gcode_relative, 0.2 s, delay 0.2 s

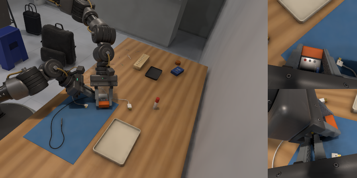R 656 46 831, 69 40 -60, 51 -86 2, 10. L 715 24 829, 33 -51 -80, -86 -51 -3, 44. Camera 935 -526 1425, -15 76 -64, 93 33 18

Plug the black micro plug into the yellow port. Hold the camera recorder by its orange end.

T1 G91 G1 X-6.0 Y-3.7 Z0.5 A-0.7 B1.4 C0.6 S0.0
T2 G91 G1 X0.0 Y0.0 Z0.0 A0.0 B0.0 C0.0 S30.0
